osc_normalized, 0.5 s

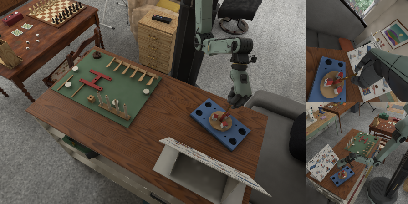R 592 355 1090, 19 -12 -97, 82 56 9, 6, tips 19 38 149, 21 74 151, 8 52 90, -13 49 79. Base. Camera 1226 194 1851, -53 -20 -82, -38 92 2

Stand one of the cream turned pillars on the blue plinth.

[0.133, -0.410, 0.213, 0.013, 0.020, 0.002, 0.74, 0.000, -0.038, 0.000, -0.006, 0.039, -0.004, 0.000, 0.000, 0.000, 0.000, 0.000, 0.000, 0.000, 0.000, 0.000]
